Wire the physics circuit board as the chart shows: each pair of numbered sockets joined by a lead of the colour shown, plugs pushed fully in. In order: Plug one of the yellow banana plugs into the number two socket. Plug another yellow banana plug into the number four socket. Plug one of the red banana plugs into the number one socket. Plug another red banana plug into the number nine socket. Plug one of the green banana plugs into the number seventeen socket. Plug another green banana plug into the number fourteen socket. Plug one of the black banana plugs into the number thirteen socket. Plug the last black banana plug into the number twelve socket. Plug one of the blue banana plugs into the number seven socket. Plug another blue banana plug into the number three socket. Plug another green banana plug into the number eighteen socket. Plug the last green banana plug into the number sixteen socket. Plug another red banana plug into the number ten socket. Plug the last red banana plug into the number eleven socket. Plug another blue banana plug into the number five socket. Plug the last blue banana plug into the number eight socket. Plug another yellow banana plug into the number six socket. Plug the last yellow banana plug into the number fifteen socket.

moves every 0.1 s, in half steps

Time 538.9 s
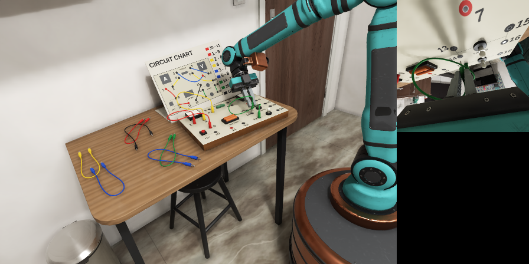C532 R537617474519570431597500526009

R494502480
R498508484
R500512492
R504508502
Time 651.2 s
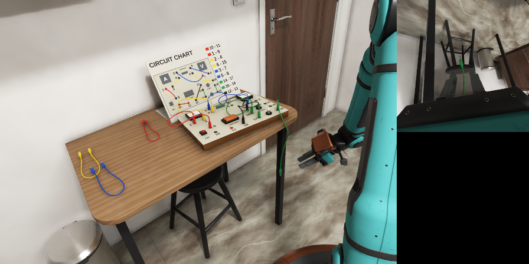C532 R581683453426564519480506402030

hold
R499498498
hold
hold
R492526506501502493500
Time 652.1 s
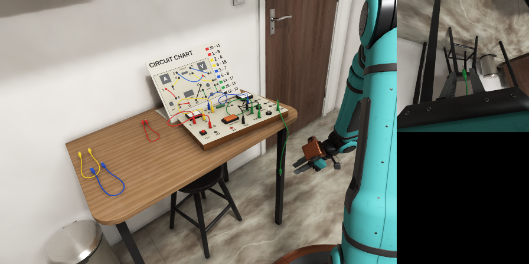C532 R576694456433571520480509402030

R455524514
R465508507
hold
R493498500
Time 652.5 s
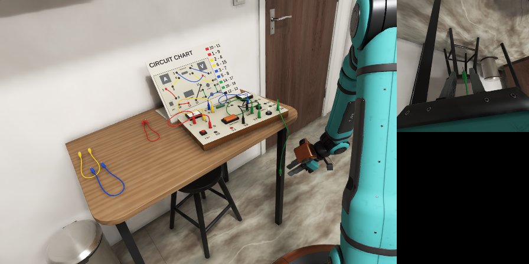C532 R571696457434573520481509402030

hold
hold
R479500503501502497493
R460500507500502496500
R450500509
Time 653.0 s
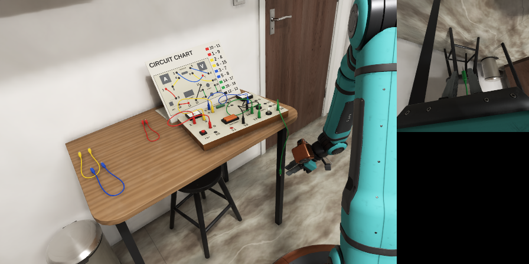C532 R568696458435573521480510402023

R454500509501500497500
R470500504
hold
hold
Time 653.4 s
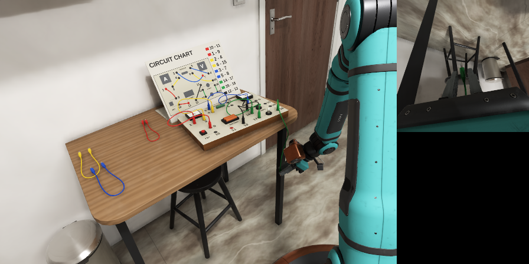C532 R562697459436574521480510403023

R499498498500500500477
hold
hold
hold
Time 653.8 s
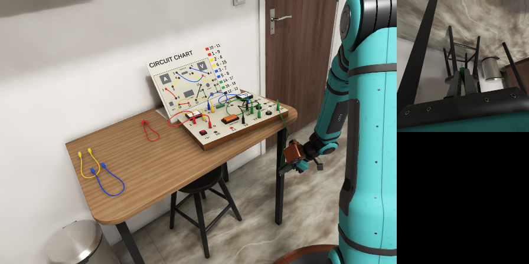C532 R562697459436574521480510402010

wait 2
R513484480
R525468461
R533440447500498500500
R530414450
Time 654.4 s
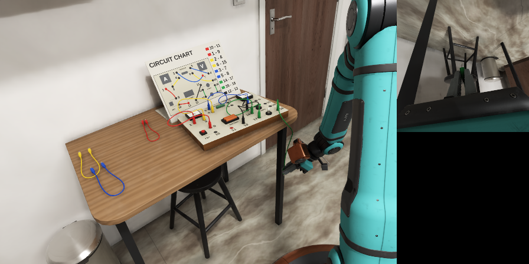C532 R566693454436574521480510402010

R522384460498496501500
R515360472497494502500
R509342480497490502500
R506336487497490502500
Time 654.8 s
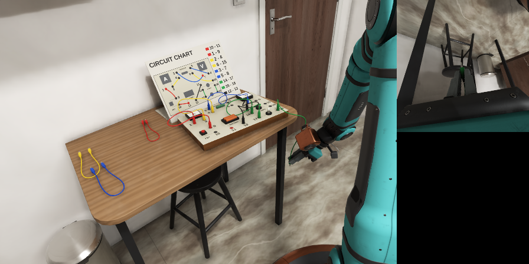C532 R569675449435574518482509402010

R502334492497488502500
R500334496496488502500
R500332496496488502500
R500332496495488504500
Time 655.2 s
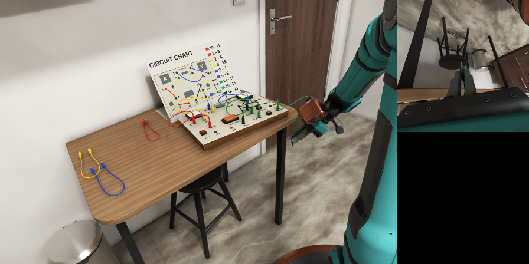C532 R570644448433574512489507401010

R498332496495488504500
R497332499495488504500
R493334509497488503500
R489340523497488503500
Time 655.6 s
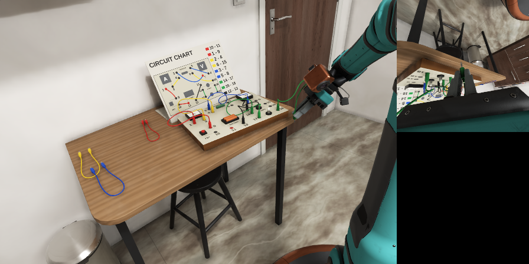C532 R570616448432573506496504400010

R483360548497488503500
R476384571497488503500
R468420597497490505500
R461450616497490505500
